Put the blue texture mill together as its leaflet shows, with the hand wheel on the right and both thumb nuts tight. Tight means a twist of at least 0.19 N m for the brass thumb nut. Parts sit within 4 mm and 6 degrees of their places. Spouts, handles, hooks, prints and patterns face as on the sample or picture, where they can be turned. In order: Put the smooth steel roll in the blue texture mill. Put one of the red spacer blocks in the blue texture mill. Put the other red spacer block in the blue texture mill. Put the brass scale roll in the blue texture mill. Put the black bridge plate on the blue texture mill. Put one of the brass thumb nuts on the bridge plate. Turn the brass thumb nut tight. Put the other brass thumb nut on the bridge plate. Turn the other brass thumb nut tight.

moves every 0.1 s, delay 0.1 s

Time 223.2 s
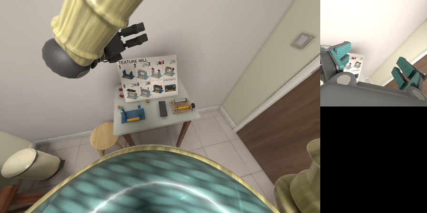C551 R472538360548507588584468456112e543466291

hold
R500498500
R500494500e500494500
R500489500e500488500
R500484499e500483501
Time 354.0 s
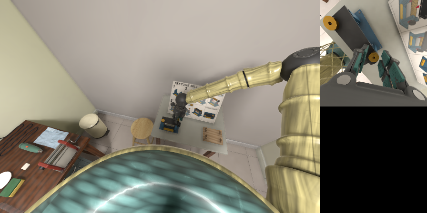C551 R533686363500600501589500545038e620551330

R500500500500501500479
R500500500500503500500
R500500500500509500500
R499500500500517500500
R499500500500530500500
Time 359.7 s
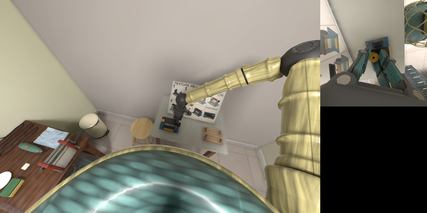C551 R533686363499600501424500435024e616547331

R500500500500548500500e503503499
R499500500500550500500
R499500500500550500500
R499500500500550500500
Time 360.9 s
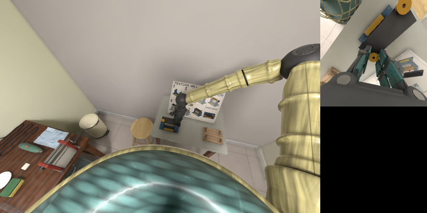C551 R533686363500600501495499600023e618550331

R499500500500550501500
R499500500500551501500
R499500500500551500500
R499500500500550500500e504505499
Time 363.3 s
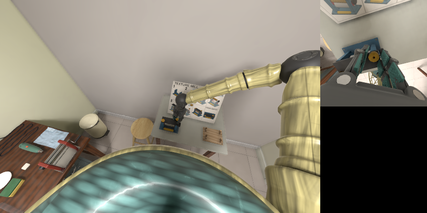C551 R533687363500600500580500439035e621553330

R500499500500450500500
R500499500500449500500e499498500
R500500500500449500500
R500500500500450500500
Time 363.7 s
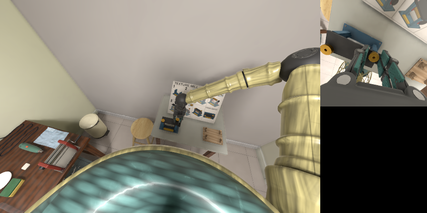C551 R533687363500600500599500511035e620552330

R500500500500450500500
R499500500500450500500
R499500500500450500500
R500500500500450500500
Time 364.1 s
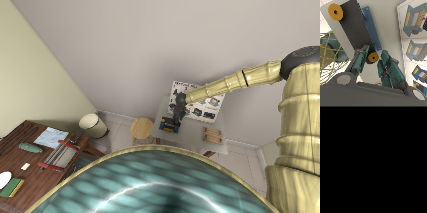C551 R533687363500600501565499576035e619550331

R500500500500450500500
R499499500500450500500
R499499500500450500500
R500500500500450500500e500501500
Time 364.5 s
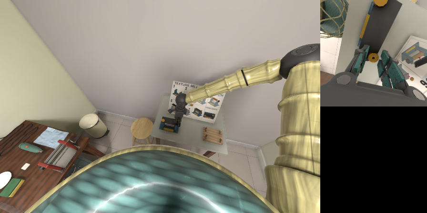C551 R533687363500600501495499600035e618549331

R500500500500450500500
R501500500500450500500
R500500500500450500500
R499500499500450500500
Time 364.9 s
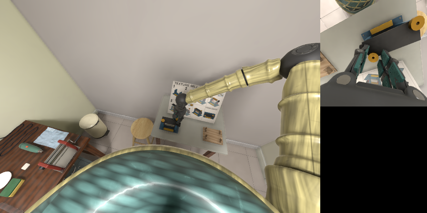C551 R533687363499600501428499569035e617549331

R499499500500450500500
R500499500500450500500
R500500500500450499500
R500500500500450499500
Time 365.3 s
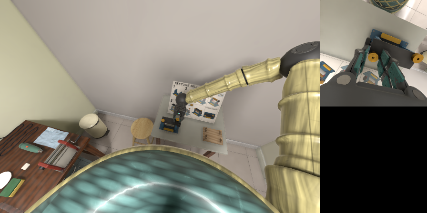C551 R533687363499600500400499501035e617548331

R500500500500450500500
R500500500500453500500
R500500500500459500500
R499499500500474500500
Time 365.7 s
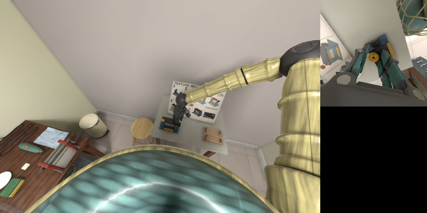C551 R533687363500600500424500435035e616547331

R499500500500490500500
hold
hold
R500499499500501500482
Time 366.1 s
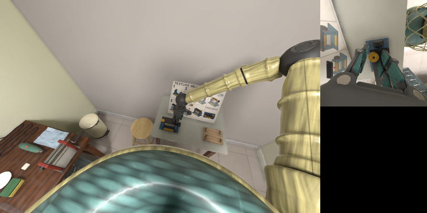C551 R533687363500600500436500424035e616547332

R500499499500503500500
R500499500500510500500
R499500500500519500500
R499500500500532500500e504504499
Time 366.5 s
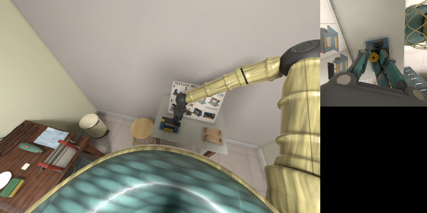C551 R533687363500600500428500431024e616547331

R499500500500544500492
R499500500500549500500
R499500500500550500500
R499500500500550500500
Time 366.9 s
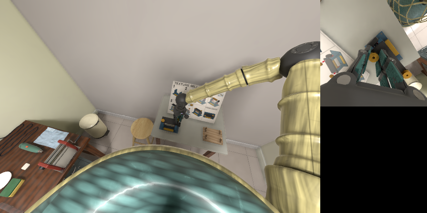C551 R533687363500600500401500489024e617548331

R499500500500550500500
R499500500500550500500
R499500500500550500500
R499500500500551500500e504505499
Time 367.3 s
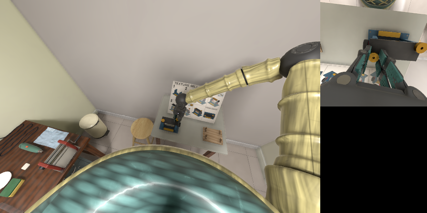C551 R533687363500600501420499560024e617548331

R499500500500551500500
R499500500500550500500
R499500500500550500500
R499500500500550500500
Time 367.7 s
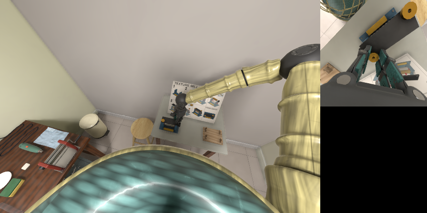C551 R533687363500600501483499599024e618550331

R499500500500550500500
R499500500500550500500
R499500500500551500500
R499500500500551500500e504506499
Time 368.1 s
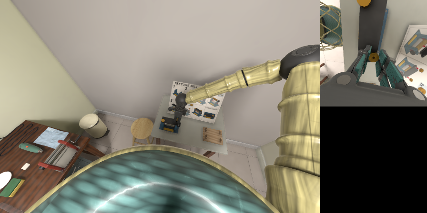C551 R533687363500600501555499583024e619550331

R499500500500550500500
R499500500500550500500
R499500500500550500500
R499500500500550500500
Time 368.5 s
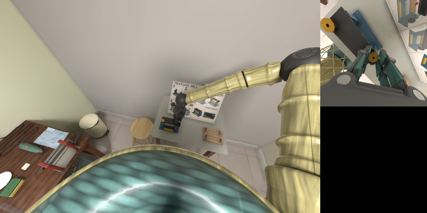C551 R533687363500600500597500522024e620552330

R499500499500550500500
R499500499500550500500
R499500499500550500500e505506498
R499500499500550500500
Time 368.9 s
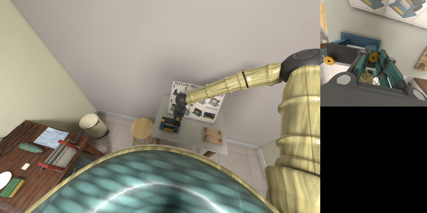C551 R533687363500600500586500450024e621554330

R499500499500550500500
R499500499500547500500
R499500499500542500511
R499500499500529500500
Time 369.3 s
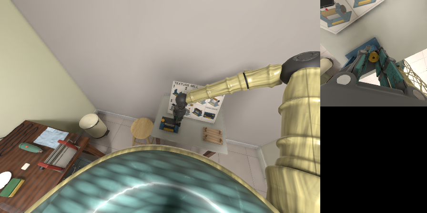C551 R533687363500600500532500405024e622555329

hold
R500500500500496500500
R500500500500486500500
R500500500500473500500
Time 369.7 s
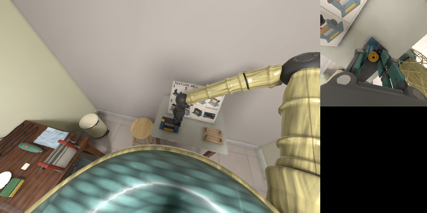C551 R533687363500600500521500402035e622555329

R500500500500460500500
R500500500500452500500
R499500500500450500500
R499500500500450500500
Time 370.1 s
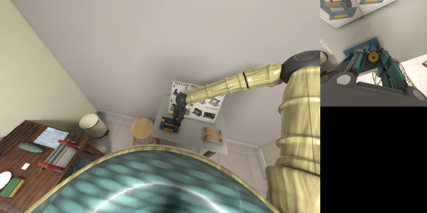C551 R533687363500600500573500432035e621553330

R500499500501450500500
R500499500501450500500
R500500500500450500500e500499500
R500500500499450500500
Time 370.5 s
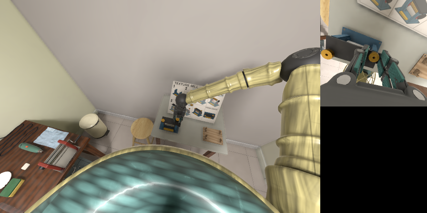C551 R533687363500600501600500500035e620552330

R500500500500450500500
R500500500500450500500
R499500500500450500500
R499499500500450500500
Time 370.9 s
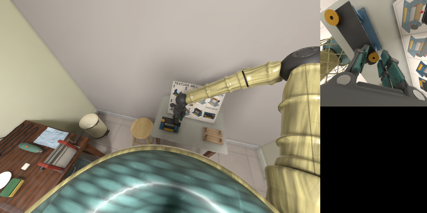C551 R533687363500600500573500569035e619551331

R500500500500450500500
R500500500500450500500
R500500500500450500500
R500499500500450500500
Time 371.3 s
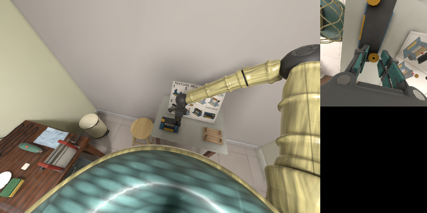C551 R533687363500600501506499600035e618549331

R500499500500449500500
R500500500500449500500
R500500500500450500500
R500500500500450500500
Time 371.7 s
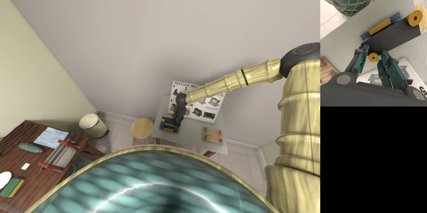C551 R533687363499600500435499576035e617548331

R499500500500450500500
R499500500500450500500
R500499500500450500500
R500499500501450500500
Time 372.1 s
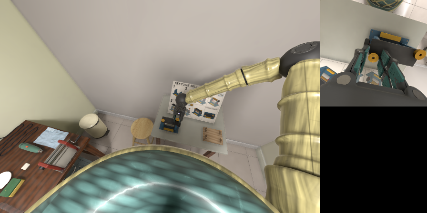C551 R533687363499600500401499511035e617548331

R500500500501450500500
R500500499500451500500
R499500500500456499500
R499500500500465499500
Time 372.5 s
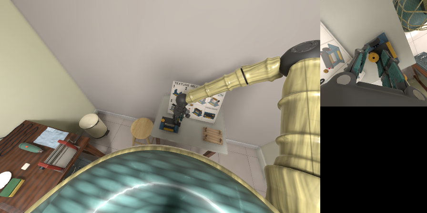C551 R533687363499600501419500442035e616547331

R499500500500481500500
R500500500500494500500
hold
hold
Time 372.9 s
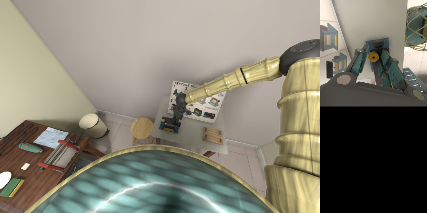C551 R533687363500600501436500423035e615547332

R499499500500501500482
R499499499500503500500
R500500499500510500500
R500500499500519500500
